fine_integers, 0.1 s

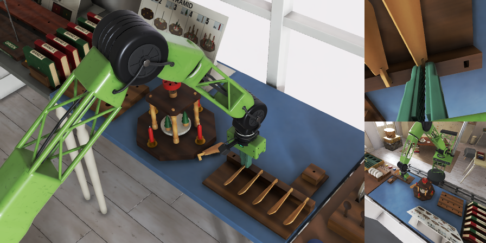R 872 -283 791, 4 -1 -100, 10 99 -1, 4. Base. Camera -18 -807 1950, 55 48 -68, 61 -79 -6
87175,-28341,79118,1615,31007,-127,422,0,0,0

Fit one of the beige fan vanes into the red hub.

87084,-28299,80318,1615,31000,-129,37,3,-20,4
